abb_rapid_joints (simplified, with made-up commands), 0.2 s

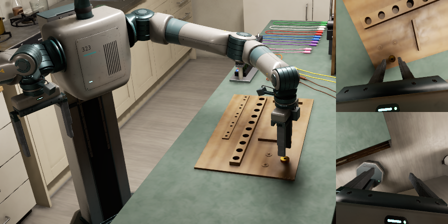R joints 126 70 -107 121 109 -98 51, 457 -394 267, 0 0 -100, 0 -100 0, 128. L joints 80 27 -76 56 -103 93 48, 777 270 61, -1 0 -100, -34 94 0, 44. Torso joints 699. Base. Camera 1668 -799 960, -73 50 -47, 61 78 -11
T_ROB_R: MoveAbsJ [125.6,70.0,-106.5,121.4,108.9,-98.3,51.1], v10, fine, tool0;
T_ROB_R: g_MoveTo 128.0;
T_ROB_L: MoveAbsJ [79.9,26.5,-75.5,56.2,-102.7,93.5,48.3], v10, fine, tool0;
T_ROB_L: g_MoveTo 43.8;
Set_torso [698.5];
Set_base [0.0,0.0,0.0];

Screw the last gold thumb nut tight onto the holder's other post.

T_ROB_L: MoveAbsJ [79.1,26.5,-75.8,56.1,-103.4,92.0,48.6], v50, fine, tool0;
